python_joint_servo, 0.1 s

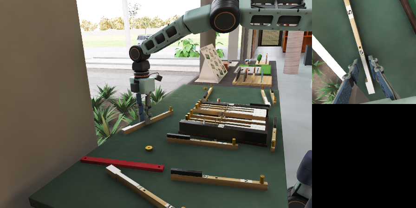R joints -16 79 -33 43 36 65 101, 710 55 24, 0 0 -100, -94 33 0, 29. Torso joints 445. Base. Camera 243 867 405, 42 -85 -32, -90 -43 -5
arm.servo_j([-0.280, 1.381, -0.575, 0.751, 0.631, 1.128, 1.769])
arm.gripper.move(0.029)
torso.move(0.445)
base.move(0.000, 0.000, 0.000)

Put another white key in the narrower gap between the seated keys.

arm.servo_j([-0.286, 1.369, -0.573, 0.776, 0.634, 1.110, 1.760])
arm.gripper.move(0.000)
